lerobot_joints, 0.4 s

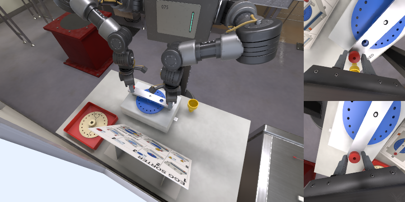R joints 118 16 -127 118 -53 11 -115, 455 -144 163, 1 0 -100, 84 54 1, 42. L joints 107 11 -111 106 -69 11 116, 481 84 161, 1 0 -100, -93 -37 -1, 42. Torso joints 757. Base. Camera 867 177 787, -49 -24 -84, -36 93 -6
{"right_j1.pos": 117.8, "right_j2.pos": 15.5, "right_j3.pos": -126.7, "right_j4.pos": 118.3, "right_j5.pos": -53.1, "right_j6.pos": 10.7, "right_j7.pos": -114.7, "right_grip.pos": 38, "left_j1.pos": 107.1, "left_j2.pos": 11.0, "left_j3.pos": -110.8, "left_j4.pos": 106.3, "left_j5.pos": -68.7, "left_j6.pos": 10.9, "left_j7.pos": 115.9, "left_grip.pos": 38, "t1.pos": 756.9, "forward.pos": 0.0, "left.pos": 0.0, "turn_left.pos": 0.0}

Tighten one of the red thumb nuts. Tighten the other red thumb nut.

{"right_j1.pos": 118.6, "right_j2.pos": 14.7, "right_j3.pos": -128.5, "right_j4.pos": 118.2, "right_j5.pos": -51.1, "right_j6.pos": 11.2, "right_j7.pos": -152.1, "right_grip.pos": 22, "left_j1.pos": 105.5, "left_j2.pos": 11.6, "left_j3.pos": -108.6, "left_j4.pos": 106.0, "left_j5.pos": -71.0, "left_j6.pos": 10.4, "left_j7.pos": 153.0, "left_grip.pos": 22, "t1.pos": 757.6, "forward.pos": 0.1, "left.pos": 0.0, "turn_left.pos": 0.0}
